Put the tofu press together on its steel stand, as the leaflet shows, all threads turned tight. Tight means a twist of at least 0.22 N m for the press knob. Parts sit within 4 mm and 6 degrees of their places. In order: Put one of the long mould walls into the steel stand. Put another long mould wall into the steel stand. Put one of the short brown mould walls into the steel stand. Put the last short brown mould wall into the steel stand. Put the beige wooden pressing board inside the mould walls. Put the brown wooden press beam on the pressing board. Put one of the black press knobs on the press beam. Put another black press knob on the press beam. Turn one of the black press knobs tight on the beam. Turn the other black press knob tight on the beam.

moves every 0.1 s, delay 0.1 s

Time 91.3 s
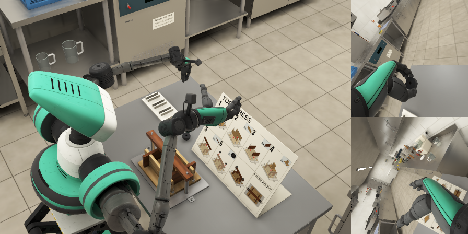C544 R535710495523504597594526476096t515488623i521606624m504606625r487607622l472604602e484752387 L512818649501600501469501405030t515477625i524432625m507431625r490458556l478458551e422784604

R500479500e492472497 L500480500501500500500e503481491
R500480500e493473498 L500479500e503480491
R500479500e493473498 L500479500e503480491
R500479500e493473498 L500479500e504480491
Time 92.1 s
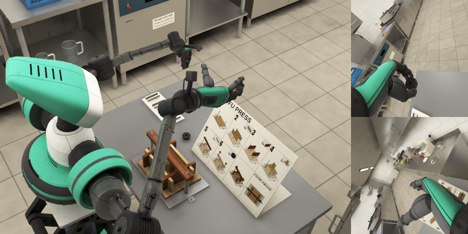C544 R535692495523504597594525476096t515488623i521606624m504606625r487607622l472604602e477727386 L512800649501600501469501405030t515477625i524432625m507431625r490458556l478458551e424766597

R500478500e495473499 L501479499e504478492
R500478500e495472499 L500478500e504477492
R500478500e495473499 L500479500e504477492
R500479500e496473499 L500479500500500500500e503477493
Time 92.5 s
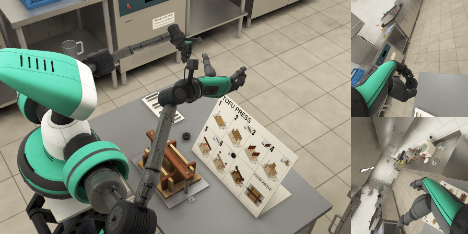C544 R536682495523504597594525476096t515488623i521606624m504606625r487607622l472604602e475715385 L512790649501600501469501405030t515477625i524432625m507431625r490458556l478458551e426757593

R501478500500500501500e496473500 L500478500e504476493
R501479501e497474500 L500479500e503477493
R501478501e497474500 L500478500e504477493
R500479500e497474500 L500479500e503477494
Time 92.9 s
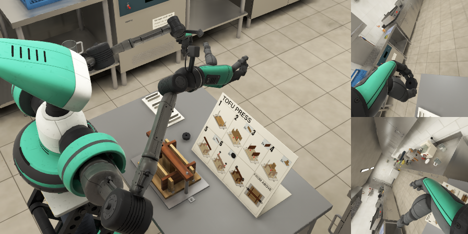C544 R536673495523504597594526476096t515488623i521606624m504606625r487607622l472604602e473704385 L512781649501600501469501405030t515477625i524432625m507431625r490458556l478458551e427747590

R500478500e497474500 L499478500e503477494
R500478500e498474500 L500479500500500500500e504477494
R501479500e499476500 L500480500e504478494
R501484500e500479499 L500484500e503480495
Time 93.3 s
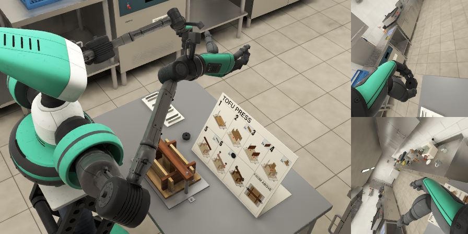C544 R536663495523504597594526476096t515488623i521606624m504606625r487607622l472604602e472693385 L512772649501600501469501405030t515477625i524432625m507431625r490458556l478458551e428737588

R500489501e499484500 L500489500e502487497
R500493500e499491500 L500494500e502495498
Le502501499
L500498500500500500500
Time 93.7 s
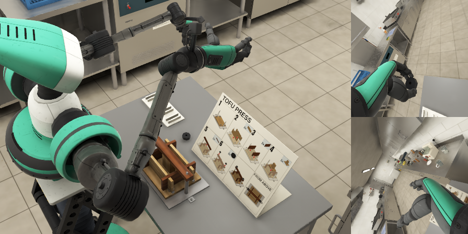C544 R536658495523504597594526476096t515488623i521606624m504606625r487607622l472604602e472686384 L512767649501600501469501405030t515477625i524432625m507431625r490458556l478458551e429731586

hold
hold
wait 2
Rr500497501
Ri501500500m501500500r500476499l501488505
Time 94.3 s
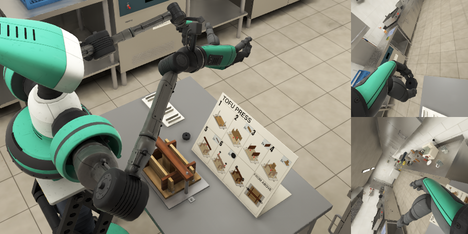C544 R536658495523504597594526476096t515488623i521606624m504606625r487607622l472604602e472686384 L512767649500600501469501405030t515477625i524432625m507431625r490458556l478458551e429732586

Ri502500500m502500500r501442481l504457504
R500499500i502500500r502440455l507438480
Rr503463450l506451456
Rr501489468l503478458
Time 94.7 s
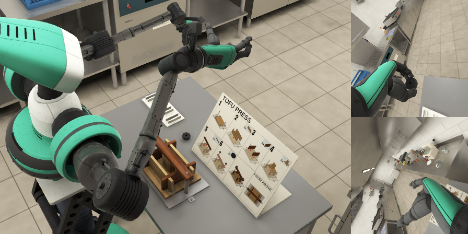C544 R536658495523504597594526476096t515488623i523605624m506606625r488550602l476560605e472686384 L512767649500600501469501405030t515477625i524432625m507431625r490458556l478458551e429732586

Rr501499489l501498478
Rl500501492
R500500500t500503501i500493501m500496500r500501495l500501496
R499501501t500509501i500488501m500491500
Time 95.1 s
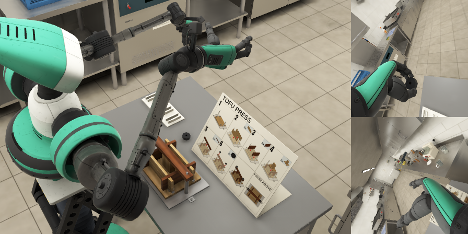C544 R536658495523504597594526476096t515488623i523606624m506606625r490539570l479539562e472686384 L512767649501600501469501405030t515477625i524432625m507431625r490458556l478458551e429732586

R499502502t500511501i501486501m500488500
Rt500511500i501488500m500488500
Rt500512500i500489500m500488500
Rt500512500i500489500m500488500
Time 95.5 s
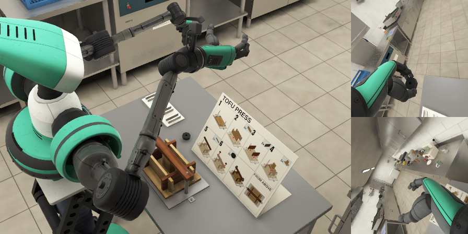C544 R536659496523504597594526476078t515499624i524590626m506594625r490540566l479539560e472686384 L512767649500600501469501405030t515477625i524432625m507431625r490458556l478458551e429732586

Rt500514500i500496500m501488500
R500500499t500505500i500495500m501495500
Rt500504500i500496500m500495500
Rt500499500i500499500m500499500
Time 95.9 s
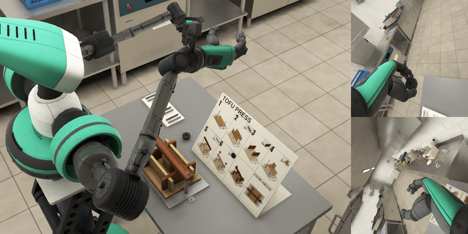C544 R536659496523504597594526476052t515513624i524581626m507580625r490540566l479539560e472686384 L512767649501600501469501405030t515477625i524432625m507431625r490458556l478458551e429731586

R499499500501500501500t500512498i499495499m500493498r500500499l500500498
R500498499503499502500t500503500i500499500m500498500r500500501l501500500
R500497499505497502500t500509499i500494499m500495499r500500499l500500499
R501497498507496503500t500497501i500501500m500502501r500500501l500500501e504510497
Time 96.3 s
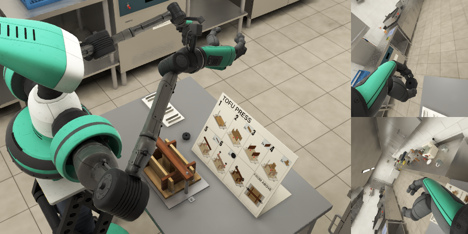C544 R536659496523503597593528477041t515520624i523576625m506575624r490540566l479539559e472686384 L512767649501600501469501405030t515477625i524432625m507431625r490458556l478458551e429731586

R501496497509495504500i500502500
R501495496512493506500e506516495
R501493496515492507500t500498500e508519495
R501492496517491507500e510522496
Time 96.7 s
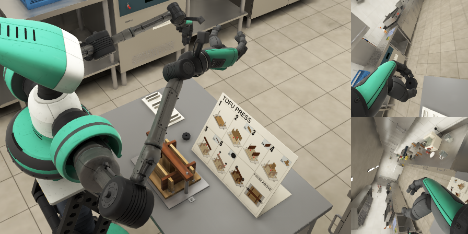C544 R536657495515491598593536489044t515517624i523577625m507577625r490540566l478539560e474692382 L512767649500600501469501405030t515477625i524432625m507431625r490458556l478458551e429732586

R502491496519489508500e513527497
R502489496522488509500e514528499
R502488496524487510500e516531501
R501487496526485510500e518533504 Lt500487497r500499499
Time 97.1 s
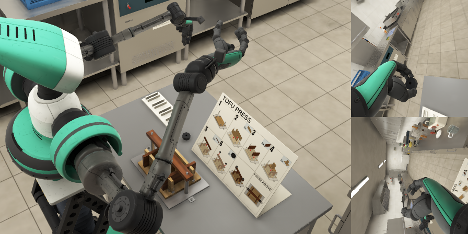C544 R536652493503464593587546515046t515517624i524577625m507577625r490540566l478539560e480702381 L512767649501600501469501405030t515477625i524432625m507431625r490458556l478458551e429732586

R502485495528484511500e520535508
R502484496529483512500e521535513 Lm499506499
R504485497530482513500e525536517
R505484499532482514500
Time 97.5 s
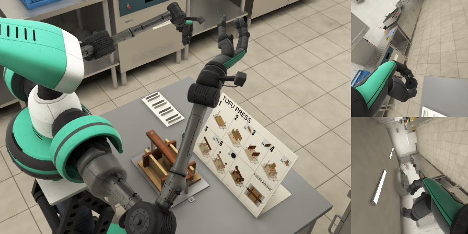C544 R537644490493430571572546553046t515517624i524577625m507577625r490540566l478539560e488717384 L512767649500600501469501405030t515477624i524432625m506431625r490457555l478458551e429732586

R505486502532481516500
R506488505532479517500
R507489510532479518500e527527541
R506491518530478519500
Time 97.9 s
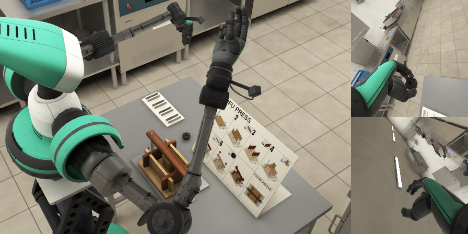C544 R539638488496406535547529583046t515517624i524577625m507577625r490540566l478539560e499731397 L512767649500600501469501405030t515476624i524432625m506431626r490457555l478458551e429731586

R503494527528477521500
R499495536526477522500
R493497546522477523500
R488501555518476524500e513499561
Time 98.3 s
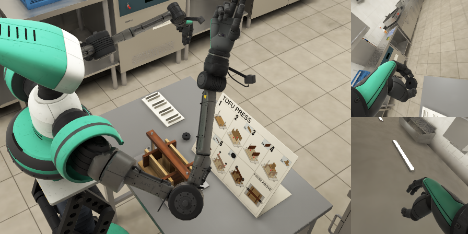C544 R543634498525404490508492599046t515517624i524577625m507577625r490540566l478539560e510738419 L513766649500600501469501405030t515476624i524432625m506431626r490457555l478458551e429732586

R488510562515479526500e508496561
R498529565513485530500e500504563
R514557564510493536500e491516562
R524584559508501540500e483525556
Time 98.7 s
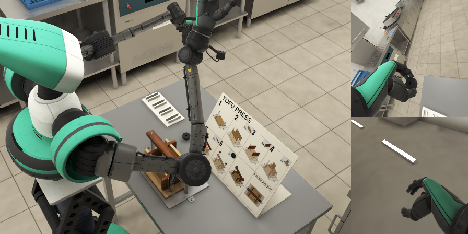C544 R541640523564426481488466593046t515517624i524577625m507577625r490540566l478539560e513738446 L512767649501600501469501405030t515476624i524432625m506431626r490457555l478458551e429732586

R521604552506507541500e476530552
R505616549503509541500e469531549
R481634559497506544500e464528548
R457648573490498544500e466520540
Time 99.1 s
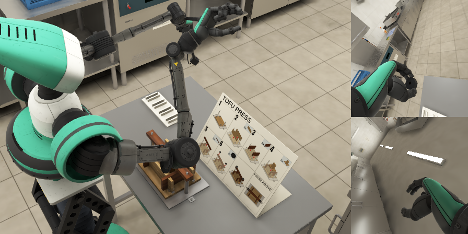C544 R550677543591469472513457590046t515517624i524577625m507577625r490540566l478539560e503750469 L513767649500600501469501405030t515476624i524432625m506431626r490457555l478458551e429732586

R447645571485490538500e477510527
R453625553485488532500e488502514
R466604530488490530500e497497506
R480582513493492529500e505494499
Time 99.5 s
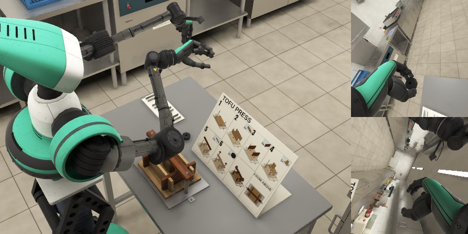C544 R530745575595524479525489596046t515517624i524577625m507577625r490540566l478539560e493755481 L512767650501600501469501405030t515476624i524432625m506431626r490457555l478458551e429732586

R491561503498494528500e511492492
R497543500503497527500e514490489
R499530498505499527500e515488488
R498522497506500527500e515488487 Lt500488497m500507497
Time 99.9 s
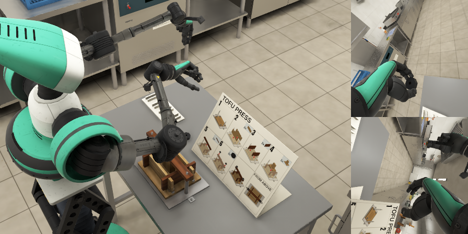C544 R523775578580558484518502598046t515517624i524577625m507577625r490540566l478539560e496752480 L513766649501600501469501405030t515476624i524432625m506431626r490457555l478458551e429732586

R497515496506501525500e514488486
R496512495506502524500e513489487
R495508495506503523500e511490488
R495505495506504522500e510490489
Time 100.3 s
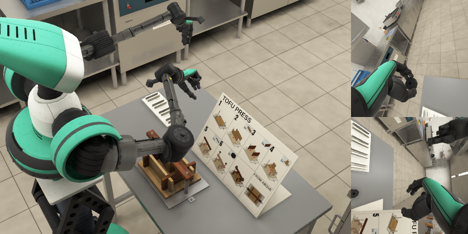C544 R521783577557581489519501598046t515517624i524577625m507577625r490540566l478539560e502747475 L512767649501600501469501405030t515477624i524432625m506431625r490457555l478458551e429732586

R494502496506505520500e509490490
R494501496505505518500e507493491
R495499497504504516500e506493492
R496497497504504514500e506492492
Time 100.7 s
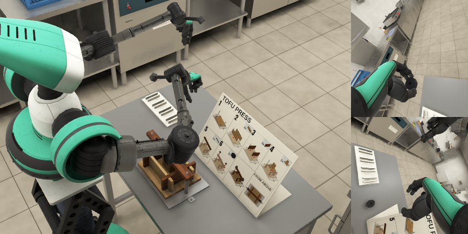C544 R517786576526596494526499597046t515517624i524577625m507577625r490540566l478539560e506743470 L512767649501600501469501405030t515477624i524432625m506431625r490457555l478458551e429732586

R497497497504504513500e505494494
R497496498503504511500
R498496498502503508500e503496496
R497498499502502506500e503495497
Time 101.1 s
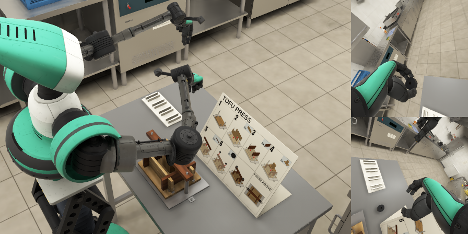C544 R515785575507600499532499595046t515517624i524577625m507577625r490540566l478539560e507741467 L512766649501600501469501405030t515477624i524432625m506431625r490457555l478458551e429732586

R498498500501501504500
R499498500501501502500
hold
R500500499
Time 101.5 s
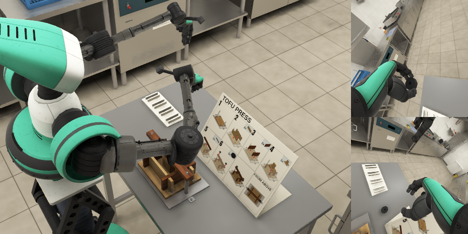C544 R514784575501600501534499594046t515517624i524577625m507577625r490540566l478539560e508740466 L512766649501600501469501405030t515477624i524432625m506431625r490457555l478458551e429732586

hold
hold
R500508499
R500517499
R500524499499500501500
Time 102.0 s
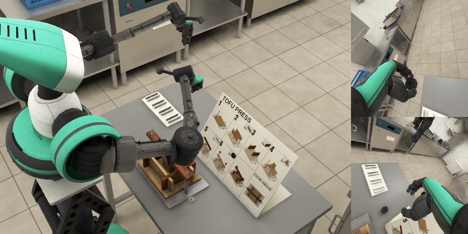C544 R514785574501600501534499594046t515517624i524577625m506577625r490540566l478539560e508740466 L512766649501600501469501405030t515477624i524432625m506431625r490457555l478458551e429732586

R500527500
R500529499
R499529499
R499528499e496509500
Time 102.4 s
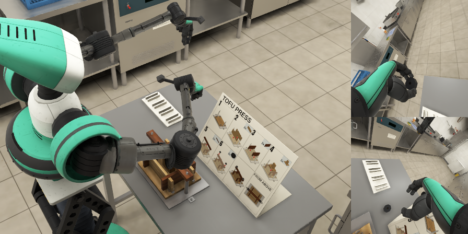C544 R514797574499600500534500594046t515517624i524577625m507577625r490540566l478539560e507745466 L512767649500600501469501405030t515477624i524432625m506431625r490457555l478458551e429732586

R499529499e496509501
R500529499e495510501
R500530499
R500528499500500501500
